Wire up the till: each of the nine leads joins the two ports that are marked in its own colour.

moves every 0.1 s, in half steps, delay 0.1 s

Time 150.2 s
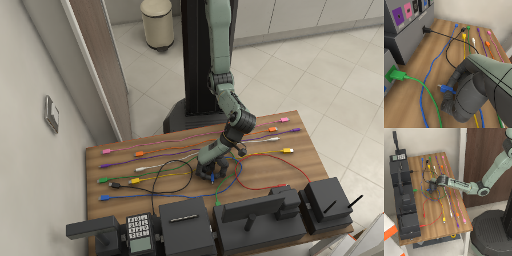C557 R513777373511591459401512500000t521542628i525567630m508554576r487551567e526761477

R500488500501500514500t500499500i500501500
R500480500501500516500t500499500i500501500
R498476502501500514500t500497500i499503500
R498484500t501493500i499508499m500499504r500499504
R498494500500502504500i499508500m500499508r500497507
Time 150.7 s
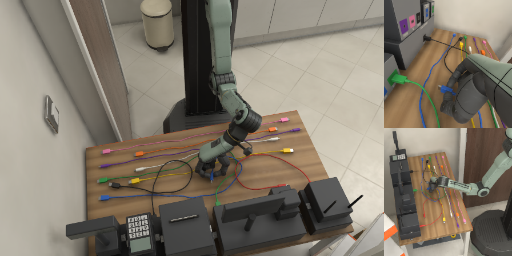C557 R512773373501591460400501500004t521539628i524571630m508554576r487551567e528760476

R500500500m500498509r500497508
R502500500500500500500m500500507r500499507
R498500500500502500500m500500505r500500505
R488502506500514500500r500500504
R482504511500524500500m500500502r500500502
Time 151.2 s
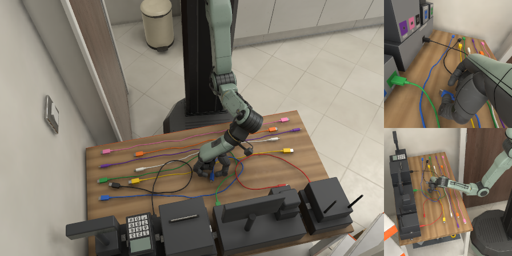C557 R512773373499591460400500503012t522534628i523578630m508552588r487548578e528760475

R486508507500518500500
R492510502
R494508502t500500501
R490508502500500500500
R488508500
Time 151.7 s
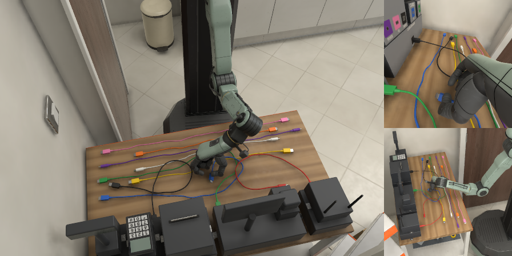C557 R508774375494591460401500514010t523536627i523578630m508552589r487548579e528759474

R490508500
R490504500
R488504502
R490506502
R492508500
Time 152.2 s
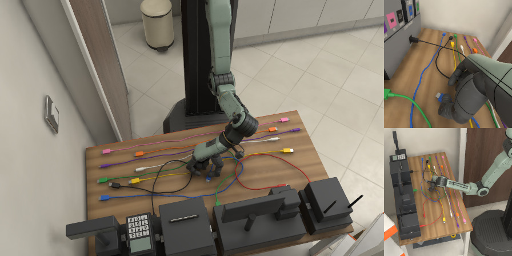C557 R505776375494591460401500513011t522534629i523578630m508552589r487548579e527760475

hold
R498504500
R500500500
R502496500
R508496500t499500500
R516496499
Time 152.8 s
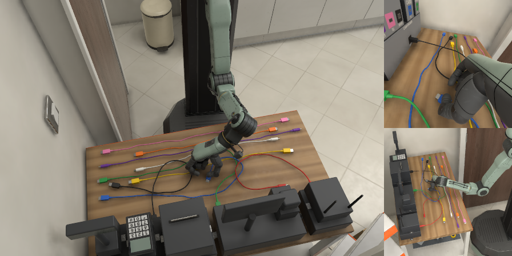C557 R505776375495591460401500513011t523534629i523578630m508552589r487548579e526760475

R518500497
R518504497
hold
hold
R500500500
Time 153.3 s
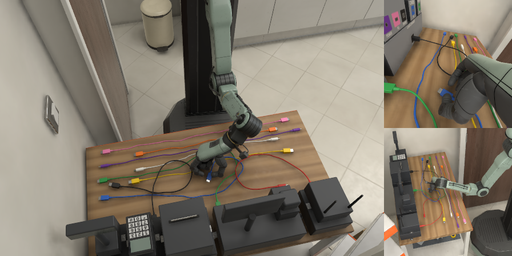C557 R509776374494591460401500513011t522535628i523578630m508552589r487548579e528760475

hold
R500500500500502498500t500501500i500498500
R502502504497510486500t500504500i500495500
R504506506495518476500i501495500
R506506506495518472500t500503500i501495500
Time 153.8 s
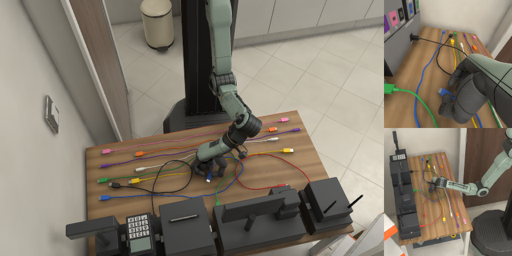C557 R509776375497591459402504517009t522536628i523576631m508552589r487548579e528759474

R506506504495516474500
R504504502497510482500t500501501
R502502500500502492500
R502502500500500498500t499501501
Rt499499500i500497499
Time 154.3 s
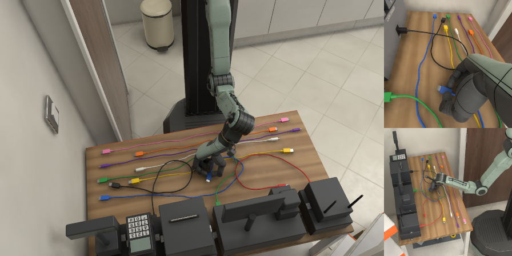C557 R511776375509589455407523527003t523540628i524572631m508552589r487548579e526759472

Rt499500499i500496498m500500498r500501498
Rm500500497r500500497
Rt500503499i501495499m500500496r500500496
R502502500m500500497r500500497
R506502500t500502499i500498499
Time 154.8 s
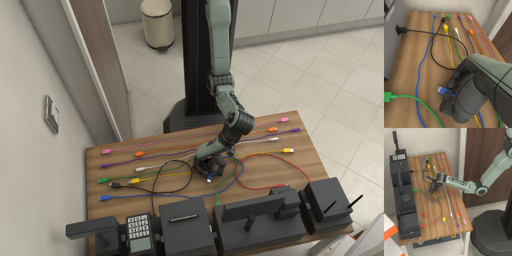C557 R511776375509589455407524528002t523539628i524570630m508552586r487548576e526759472

R512500496500498504500t500499500i500500499m500500501r500500501
R516500495502498510500i500502500m500500502r500500502
R516502495505498520500t500497501i500503501
R514504495507496528500
R512506496509496530500t499497501i499502500
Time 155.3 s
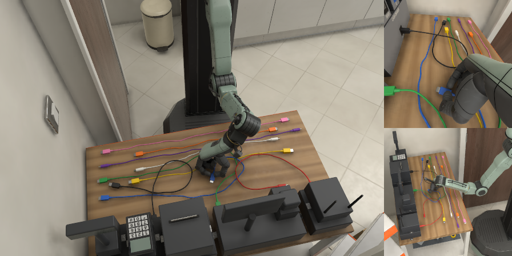C557 R513776375503590457405516527002t523540627i525570630m508552586r487549577e528758472

R510508498509496532500t499495501i499503499
R510510498507494530500t499495501i499503499
R508508498505494526500t499498502i500499501m500500503r500500503
R506502500503496516500t499499501i500497501
R502502500502496506500t499499501i500496501
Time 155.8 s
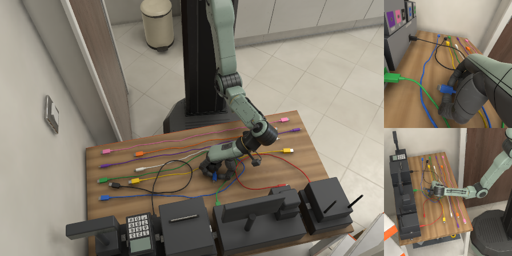C557 R515778374480591463403488523009t523535628i524574630m508552587r487549577e534757471

R502504500i501495500
Ri501495500
Ri501495500
Ri500495500
Ri500495499
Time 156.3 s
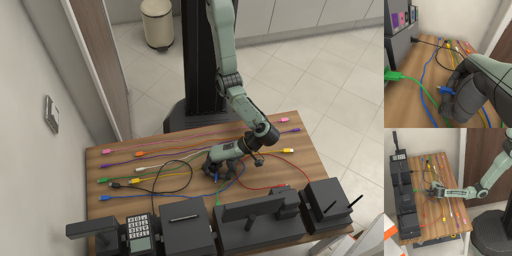C557 R516777374478590463403485521005t523536628i525567631m508552589r487549580e534757471

Ri501495499
R500504500500500498500i501495499
R500502500498500490500t499502500i500498499
R500500500495500482500t500508498i501494496m500500497r500500497
R498500500497500486500t500513495i502490493m500500496r500500496
